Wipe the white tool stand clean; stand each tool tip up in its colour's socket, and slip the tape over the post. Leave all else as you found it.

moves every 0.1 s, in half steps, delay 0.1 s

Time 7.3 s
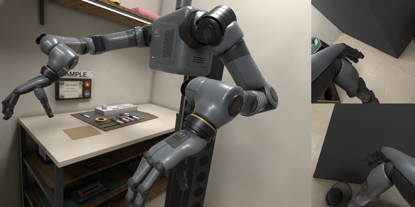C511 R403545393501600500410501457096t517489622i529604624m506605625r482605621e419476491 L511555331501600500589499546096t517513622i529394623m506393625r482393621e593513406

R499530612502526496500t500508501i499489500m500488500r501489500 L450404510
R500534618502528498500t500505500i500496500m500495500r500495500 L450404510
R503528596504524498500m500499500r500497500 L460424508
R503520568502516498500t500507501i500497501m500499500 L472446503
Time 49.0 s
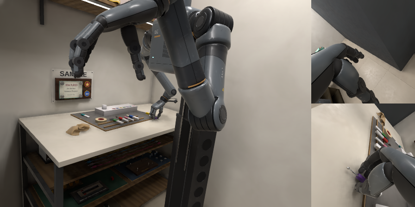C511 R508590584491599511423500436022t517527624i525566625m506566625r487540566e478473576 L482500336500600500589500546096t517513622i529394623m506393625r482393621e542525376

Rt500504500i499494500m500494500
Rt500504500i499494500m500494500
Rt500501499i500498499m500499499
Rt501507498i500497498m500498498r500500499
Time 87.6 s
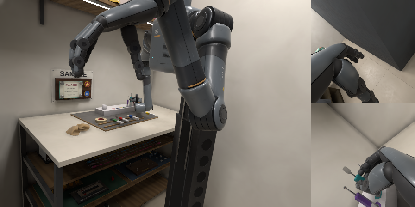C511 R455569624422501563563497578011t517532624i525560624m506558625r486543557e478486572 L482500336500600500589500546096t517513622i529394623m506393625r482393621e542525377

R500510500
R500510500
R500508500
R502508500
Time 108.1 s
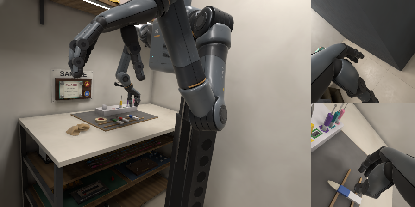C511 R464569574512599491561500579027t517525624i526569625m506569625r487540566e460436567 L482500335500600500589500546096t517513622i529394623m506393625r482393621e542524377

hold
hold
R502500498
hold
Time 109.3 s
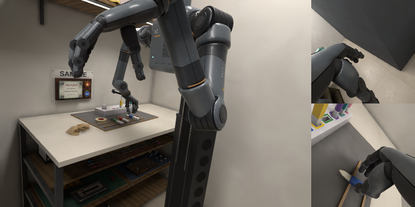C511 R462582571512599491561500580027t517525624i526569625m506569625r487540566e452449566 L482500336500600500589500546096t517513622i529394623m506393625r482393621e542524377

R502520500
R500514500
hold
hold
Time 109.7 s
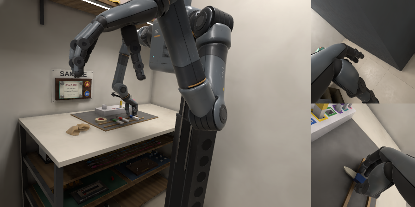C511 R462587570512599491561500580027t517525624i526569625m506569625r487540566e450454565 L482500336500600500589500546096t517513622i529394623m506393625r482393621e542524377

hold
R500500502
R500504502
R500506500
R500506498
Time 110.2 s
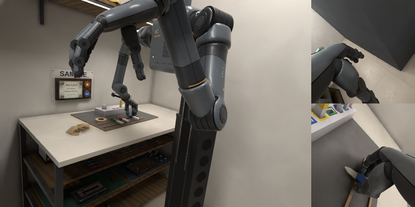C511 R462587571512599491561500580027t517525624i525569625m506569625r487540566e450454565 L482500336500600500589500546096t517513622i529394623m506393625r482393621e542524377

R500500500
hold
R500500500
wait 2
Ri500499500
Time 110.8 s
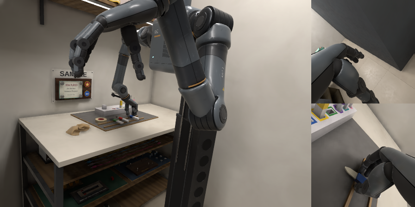C511 R462587571512599491561500580027t517525624i526569625m506569625r487540566e450454565 L482500336500600500589500546096t517513622i529394623m506393625r482393621e542524377

R500500498t500506500i500495500m500495500
hold
Ri500495500m500495500
Rt500504500i499495500m500494500
Rt500504500i499495500m500494500
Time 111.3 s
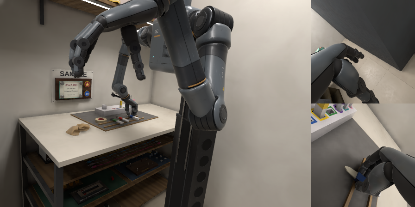C511 R462587571512599491561500580017t517530624i525564625m506564625r487540566e450454565 L482500336500600500589500546096t517513622i529394623m506393625r482393621e542524377

Rt500499500i499494500m500499500
Rt500505498i500498499m500498498
Rt501511497i500496498m500496497r500500498
Rt501516495i500495497m500494497r500500497
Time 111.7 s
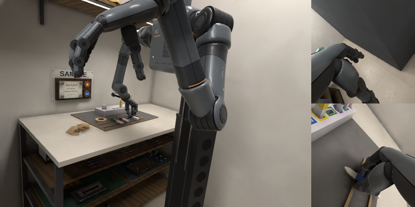C511 R462587571512599491561500580015t517529624i525561625m506561625r487540566e450454565 L482500336500600500589500546096t517513622i529394623m506393625r482393621e542524377

Rt501514496
Rr500500497
Rr500500497
hold
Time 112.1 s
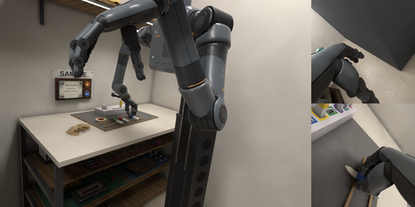C511 R462587571512599491561500580013t517532623i525562624m506561624r487540563e450454565 L482500336500600500589500546096t517513622i529394623m506393625r482393621e542524377

Rr500500497
hold
hold
R500494500r500501498
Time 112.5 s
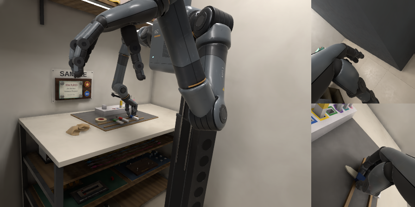C511 R462587571512599491561500580013t517532623i525562624m506561624r487541559e450454565 L482500336500600500589500546096t517513622i529394623m506393625r482393621e542524377

R500486500
R500470500502500500500
R500456500504500502500r500501499
R494446502510502508500
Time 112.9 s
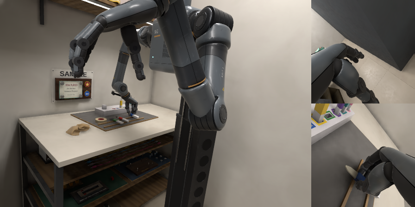C511 R462583571512599492561499580013t517532623i525562624m506561624r487542557e451451565 L482500336500600500589500546096t517513622i529394623m506393625r482393621e542524377

R486446505521506513500
R480454509533508522500
R475464515544508532500
R471470517550508540500
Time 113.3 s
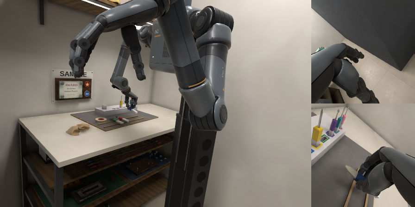C511 R458572573499599510564493576013t517532623i525562624m506561624r486542557e455443566 L482500336500600500589500546096t517513622i529394623m506393625r482393621e542524377

R471474517552506544500
R473476517552504549500
R475478517551502554500
R479480519547498554500
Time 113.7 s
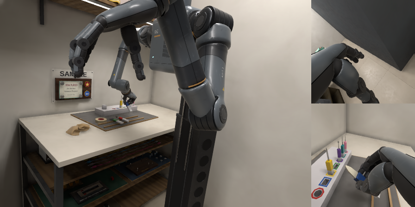C511 R451566578468583546571488570013t517532623i525562624m506561624r486542557e451448565 L482500336500600500589500546096t517513622i529394623m506393625r482393621e542524377

R481482521543494552500
R485482523541490552500e475562481
R485484523537486552500e479560481
R483484523532482548500
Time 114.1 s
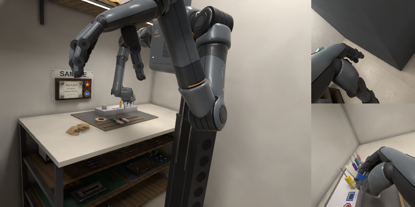C511 R446560583439547564570494571013t517532623i525562624m506561624r486542557e446461562 L482500336500600500589500546096t517513622i529394623m506393625r482393621e542525377

R483488527526482541500
R477496529519484529500
R469502530511490519500
R465508530504496510500e487510487
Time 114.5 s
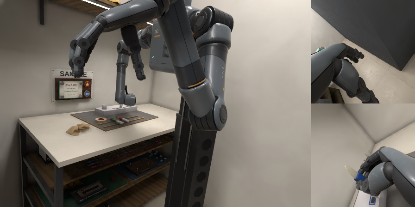C511 R440558589422517561561499579013t517532623i525562624m506561624r486542557e445471559 L482500336500600500589500546096t517513622i529394623m506393625r482393621e542524377

R463512528
R471510519
R485506513500500498500
R494502506
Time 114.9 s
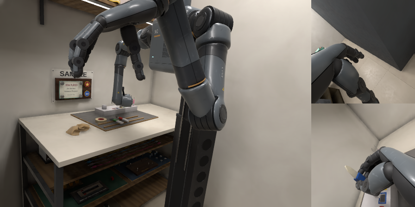C511 R433560594421514560560500580013t517532623i525562624m506561624r486542557e443472558 L482500336500600500589500546096t517513622i529394623m506393625r482393621e542524377

hold
hold
hold
hold
R500504498
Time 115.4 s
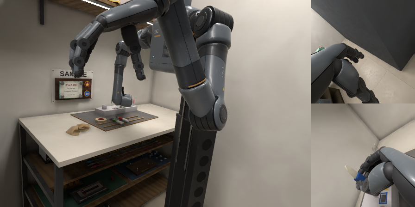C511 R433560595421514560560500580013t517532623i525562624m506561624r486542557e443472558 L482500336500600500589500546096t517513622i529394623m506393625r482393621e542524377

R500508498500498500500
R500508500498498498500
R500508500
R500508500
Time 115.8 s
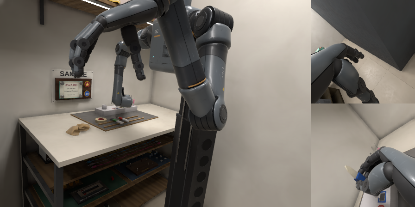C511 R433561594421515559560500580013t517532623i525562624m506561624r486542557e443473557 L482500336500600500589500546096t517513622i529394623m506393625r482393621e542524377

R500508498500498498500
R500508500
R500510500
R500510500
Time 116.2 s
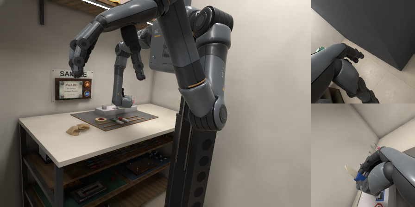C511 R433563594420516558559499581013t517532623i525562624m506561624r486542557e443474557 L482500336500600500589500546096t517513622i529394623m506393625r482393621e542524377

R500508500t502513496
R500506500
R500508500
R500510500
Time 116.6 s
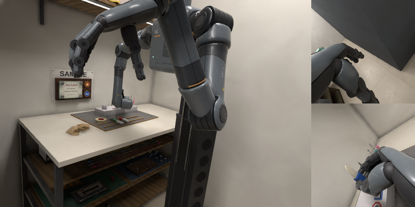C511 R432565594420516558559499581013t517532623i525562624m506561624r486542557e443476556 L482500336500600500589500546096t517513622i529394623m506393625r482393621e542524377

R500512498
R500512500
R500510500e494510490
R500510500e489510487
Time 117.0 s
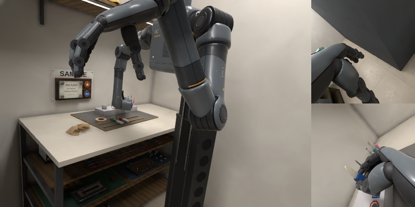C511 R433567594420516558559499581013t517532623i525562624m506562624r486542557e443479555 L482500336500600500589500546096t517513622i529394623m506393625r482393621e542524377

R500512498e491510486
R500510500
R500510500
R500508500
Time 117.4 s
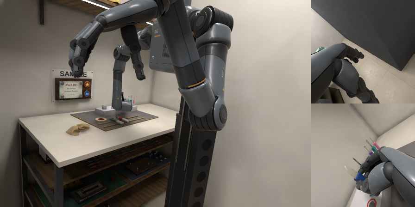C511 R433569594420516558559499581013t517532623i525562624m506562624r486542557e441481553 L482500336500600500589500546096t517513622i529394623m506393625r482393621e542524377

R500508500
R500508500
R500508498
R500508500
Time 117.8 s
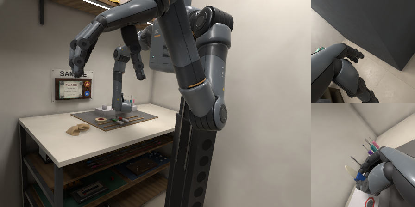C511 R433571594420516558559499581013t517532623i525562624m506562624r486542557e442483552 L482500336500600500589500546096t517513622i529394623m506393625r482393621e542524377

R500508500
R500510500
R500510498
R500498498
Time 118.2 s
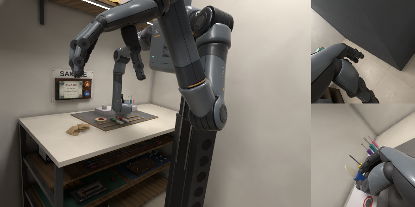C511 R433573595420516558559499581013t517532623i525562624m506562624r486542557e442484552 L482500336500600500589500546096t517513622i529394623m506393625r482393621e542524377

hold
R498498502
hold
hold
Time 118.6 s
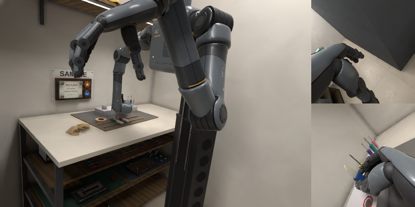C511 R433573594420516558559499581013t518532623i525562624m506562625r486542557e442484552 L482500336500600500589500546096t517513622i529394623m506393625r482393621e542524377

hold
Rt500508498i500496499m500496499
Rt500501500i500499500m500499500
Rt500499500i500501500m500501500
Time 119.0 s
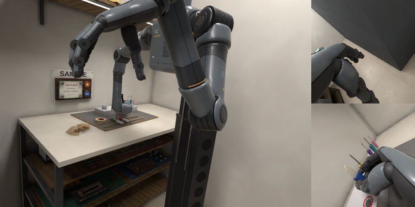C511 R433573594420516558559499581013t518532623i525562624m506562625r486542557e442484552 L482500336500600500589500546096t517513622i529394623m506393625r482393621e542524377

Rt500499500i500502500m500502500
Rt500499500i500502500
Rt500499500i500502500m500502500
Ri500501500
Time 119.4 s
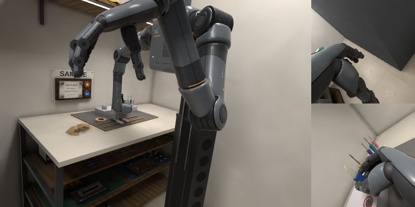C511 R433573594420516558559499581018t518530624i525564624m506564625r486542557e442484552 L482500336500600500589500546096t517513622i529394623m506393625r482393621e542524377

R500500500
Ri500499500
hold
hold
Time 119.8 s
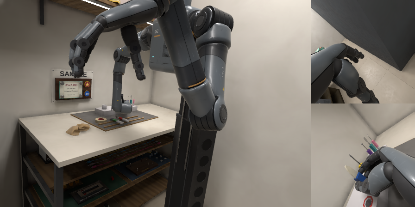C511 R433573594420516558559499581019t518529624i525565624m506565625r486542557e442484552 L482500336500600500589500546096t517513622i529394623m506393625r482393621e542524377

R506500496
R511498489
R525492481498500498500t500499500i500501500r500499503
R535486472498502494500t500497500i500502500m500502500r500499504
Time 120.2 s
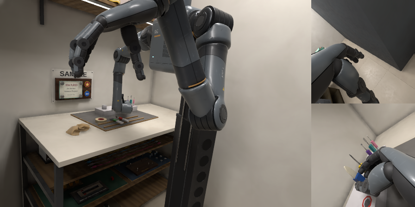C511 R434573593420516558559499581019t518529624i525564624m506565625r486542557e442484552 L482500336500600500589500546096t517513622i529394623m506393625r482393621e542524377

R536482462491506484500i500503500r500499505
R530480454485508473500t499498500r500499505
R520482449476512457500r500499505
R511486447467512446500
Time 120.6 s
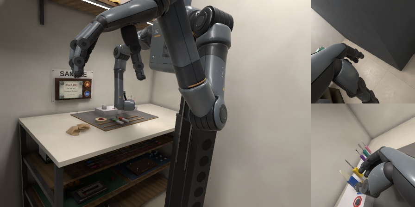C511 R441569586425530559562498579024t518527624i525567624m506567625r487541562e441478554 L482500336500600500589500546096t517513622i529394623m506393625r482393621e542524377

R505486448461510440500r500500502
R506486450457506440500
R506486452453504442500r500500501
R508486454451504444500
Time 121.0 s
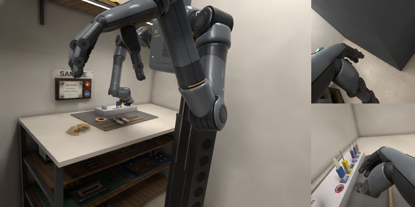C511 R444568574451572550565491576024t517526624i525567624m506567625r487540566e443458559 L482500336500600500589500546096t517513622i529394623m506393625r482393621e542524377

R510486453451502446500
R510486455451498448500
R508490458452498454500
R506498462456498462500
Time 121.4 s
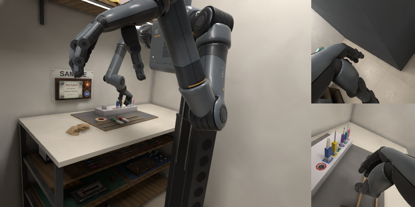C511 R448565563487597520563493578024t517526624i525567624m506567625r487540567e452443564 L482500336500600500589500546096t517513622i529394623m506393625r482393621e542524377

R503514470467498474500
R499526478479498483500
R497528486490498490500
R496522494
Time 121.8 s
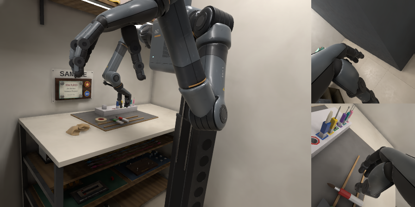C511 R449568555508600495561499579024t517526624i525567624m506567625r487540567e453442565 L482500336500600500589500546096t517513622i529394623m506393625r482393621e542524377

R498512498
hold
R502500500
hold
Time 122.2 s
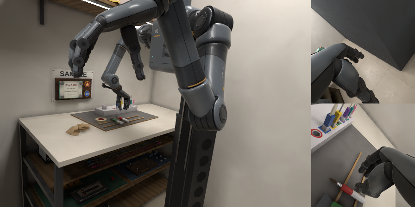C511 R449571554510599494560499580024t517526624i525567624m506567625r487540567e451444564 L482500336500600500589500546096t517513622i529394623m506393625r482393621e542524377

R500502500
R498510496
R494520492
R490534490
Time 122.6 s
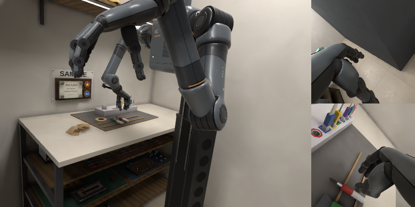C511 R449572553510599494560499580024t517526624i525567624m506567625r487540567e450445564 L482500336500600500589500546096t517513622i529394623m506393625r482393621e542524377

R487546487
R491544488e469534481
R496536494
R496530498
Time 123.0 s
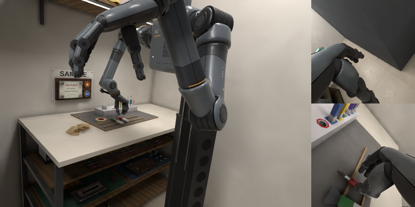C511 R447580551510599494560499580024t517526624i525567624m506567625r487540567e444452561 L482500336500600500589500546096t517513622i529394623m506393625r482393621e542524377

R500526500
R500518500
R502512500
hold
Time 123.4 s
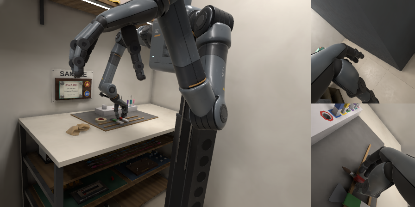C511 R446586551510599494560499580024t517526624i525567624m506567625r487540567e442457558 L482500336500600500589500546096t517513622i529394623m506393625r482393621e542524377

R500502500
hold
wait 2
R500502500
R500504500
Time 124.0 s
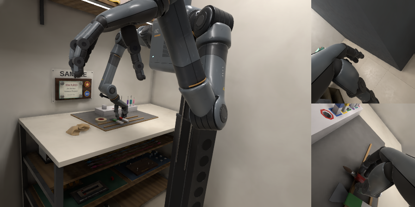C511 R447587551509599494560499580024t517526624i525567624m506567625r487540567e441458558 L482500336500600500589500546096t517513622i529394623m506393625r482393621e542524377

R500504500
R500504500
R500500500
Rt500499500
hold
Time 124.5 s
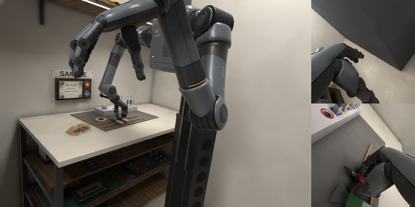C511 R447587551509599494560499580024t517526623i525567624m506567625r487540567e441458558 L482500336500600500589500546096t517513622i529394623m506393625r482393621e542524377

hold
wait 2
R500498500
Rt500502500i500498500m500496499
Rt500505500i500496500m500494499
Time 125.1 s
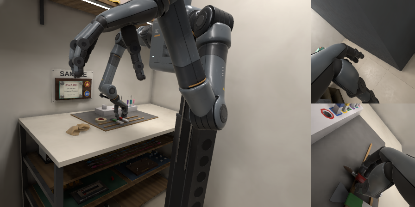C511 R446587551509599494560499580025t516526623i525567624m506567625r487540567e441458558 L482500336500600500589500546096t517513622i529394623m506393625r482393621e542524377

Ri500496500m500495500
Rt500504500i500496500m500496500
Rt500504500i500496500m500496500
Rt500502500i500496500m500498500
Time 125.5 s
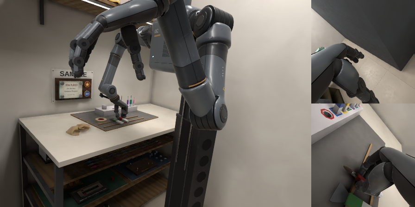C511 R446587551509599494560499580015t517531624i525562625m506561625r487540567e441458558 L482500336500600500589500546096t517513622i529394623m506393625r482393621e542524377

Rt500499500i500495500m500501500
Rt501505499i500499500m500498499
Rt501511497i500498499m500495498r500500497
Rt502515496i500496498m500493498
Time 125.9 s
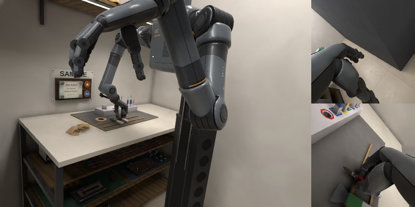C511 R446587551509599494560499580013t517531624i525560625m506560625r487540566e441458558 L482500336500600500589500546096t517513622i529394623m506393625r482393621e542524377

Ri500494497r500500497
Ri499493497m500493497r500500497
Rr500500497
Rt501513496i499493498r500500497
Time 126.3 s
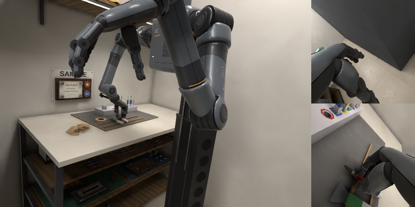C511 R446587551510599494560499580011t517532623i525561624m506560625r487540562e441458558 L482500336500600500589500546096t517513622i529394623m506393625r482393621e542524377

hold
Rr500501497
R500494500
R500488500
R500472500500500502500r500501498
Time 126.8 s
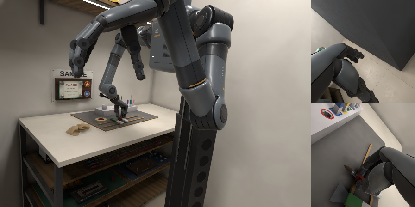C511 R447587551510599494560499580011t517533623i525561624m506560624r487541558e441458558 L482500336500600500589500546096t517513622i529394623m506393625r482393621e542524377

R500458502502502504500
R498448506508502508500
R495448514519504515500
R491456522531506527500
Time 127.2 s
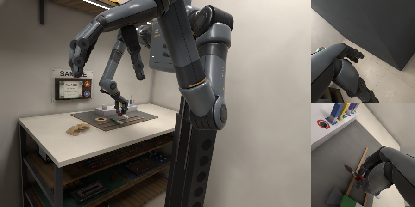C511 R446578552506600496561499579011t517533623i525561624m506560624r487542556e445451561 L482500336500600500589500546096t517513622i529394623m506393625r482393621e542524377

R487466531540506534500
R486474535546506542500
R486476539548504546500
R488478541546502550500
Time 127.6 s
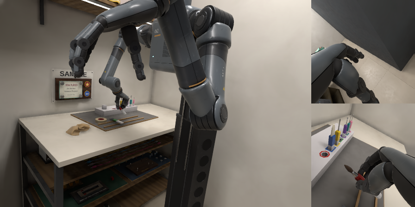C511 R443570559483596524565493575011t517533623i525561624m506560624r487542556e445449561 L482500336500600500589500546096t517513622i529394623m506393625r482393621e542524377

R490478541545500552500
R494480542543498556500
R494480544543496556500e475556475
R494480544541494556500
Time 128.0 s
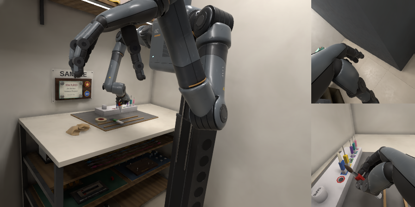C511 R439565569450570551568495573011t517533623i525561624m506560624r487542556e442457558 L482500336500600500589500546096t517513622i529394623m506393625r482393621e542524377

R494480540539490554500
R494484538534488546500
R490488537528488541500
R482494535521492529500
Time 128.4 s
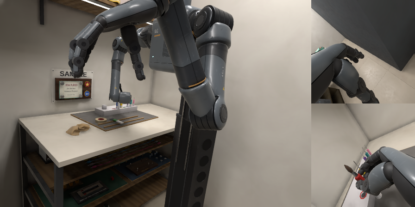C511 R437559578426529561563500577011t517533623i525561624m506560624r487542556e438469554 L482500336500600500589500546096t517513622i529394623m506393625r482393621e542524377

R472502533513496517500
R465510530506498508500
R467512526
R475510519
